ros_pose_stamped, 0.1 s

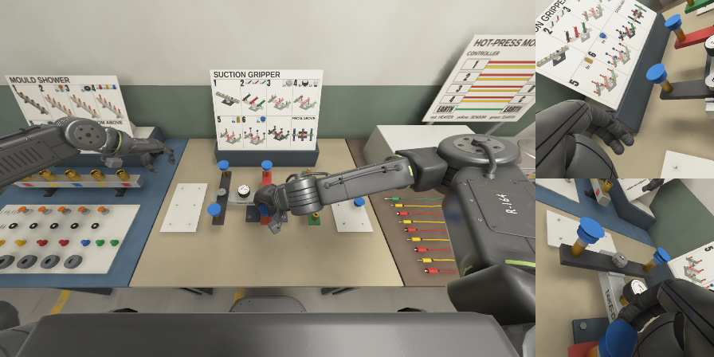R 384 7 159, 1 1 -100, 70 71 1, 24, tips 13 20 104, 20 57 105, 5 57 105, -9 36 47, -18 35 43. L 507 331 221, 0 0 -100, -77 64 0, 40, tips 13 -13 105, 20 -66 106, 5 -66 106, -8 -33 56, -18 -33 50. Base. Head 0 52. Camera 129 1 641, 61 0 -79, 0 -100 0
right_pose: {position: {x: 0.3836, y: 0.0070, z: 0.1595}, orientation: {x: 0.381, y: 0.924, z: 0.004, w: 0.002}}
right_gripper: {position: 0.0240}
right_thumb: {thumb_x: 0.0126, thumb_y: 0.0199, thumb_z: 0.1041}
right_index: {index_x: 0.0202, index_y: 0.0565, index_z: 0.1052}
right_middle: {middle_x: 0.0047, middle_y: 0.0565, middle_z: 0.1051}
right_ring: {ring_x: -0.0085, ring_y: 0.0357, ring_z: 0.0466}
right_little: {little_x: -0.0184, little_y: 0.0354, little_z: 0.0427}
left_pose: {position: {x: 0.5072, y: 0.3308, z: 0.2212}, orientation: {x: -0.422, y: 0.906, z: 0.000, w: 0.002}}
left_gripper: {position: 0.0404}
left_thumb: {thumb_x: 0.0128, thumb_y: -0.0129, thumb_z: 0.1045}
left_index: {index_x: 0.0200, index_y: -0.0658, index_z: 0.1057}
left_middle: {middle_x: 0.0053, middle_y: -0.0659, middle_z: 0.1056}
left_ring: {ring_x: -0.0083, ring_y: -0.0335, ring_z: 0.0556}
left_little: {little_x: -0.0181, little_y: -0.0331, little_z: 0.0498}
base: {forward: 0.0000, left: 0.0000, turn_left: 0.000}
head: {pan: -0.002, tilt: 0.909}

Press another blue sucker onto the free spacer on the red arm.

right_pose: {position: {x: 0.3826, y: 0.0069, z: 0.1540}, orientation: {x: 0.382, y: 0.924, z: 0.004, w: 0.002}}
right_gripper: {position: 0.0090}
right_thumb: {thumb_x: 0.0138, thumb_y: 0.0335, thumb_z: 0.1010}
right_index: {index_x: 0.0191, index_y: 0.0481, index_z: 0.1032}
right_middle: {middle_x: 0.0046, middle_y: 0.0491, middle_z: 0.1024}
right_ring: {ring_x: -0.0088, ring_y: 0.0350, ring_z: 0.0472}
right_little: {little_x: -0.0181, little_y: 0.0354, little_z: 0.0428}
left_pose: {position: {x: 0.5070, y: 0.3307, z: 0.2214}, orientation: {x: -0.422, y: 0.906, z: 0.000, w: 0.002}}
left_thumb: {thumb_x: 0.0129, thumb_y: -0.0122, thumb_z: 0.1045}
left_index: {index_x: 0.0200, index_y: -0.0659, index_z: 0.1057}
left_middle: {middle_x: 0.0052, middle_y: -0.0660, middle_z: 0.1055}
left_ring: {ring_x: -0.0084, ring_y: -0.0335, ring_z: 0.0550}
left_little: {little_x: -0.0174, little_y: -0.0332, little_z: 0.0491}
base: {forward: -0.0001, left: 0.0001, turn_left: 0.000}
head: {pan: 0.001, tilt: 0.907}
